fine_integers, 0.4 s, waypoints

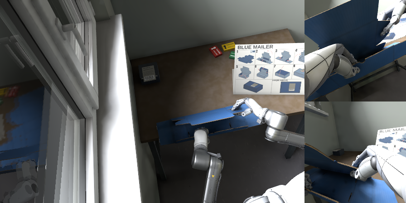R 619 33 924, 39 64 -66, 92 -19 35, 3, tips 16 37 135, 24 55 135, 7 57 135, -11 59 133. L 582 216 860, 40 -36 -84, -85 21 -49, 0, tips 17 -43 133, 22 -56 135, 7 -56 135, -11 -55 130. Base. Camera -125 539 2373, 56 -7 -82, -34 -93 -15
61920,3321,92446,-19463,-18355,-11648,313,1627,3693,13452,2405,5526,13520,714,5726,13495,-1116,5899,13315,58158,21572,85982,-17197,23482,-8301,0,1739,-4303,13323,2182,-5643,13521,719,-5556,13479,-1070,-5494,13046,0,0,0

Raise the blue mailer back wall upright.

64113,2630,94146,-19598,-17422,-10147,2714,1419,2540,13344,2408,7184,13524,717,7270,13470,-1152,7346,13070,58369,21486,85813,-17019,23685,-8323,0,1636,-7390,11828,2123,-3972,12733,560,-4662,13030,-1070,-5056,12859,10,0,1
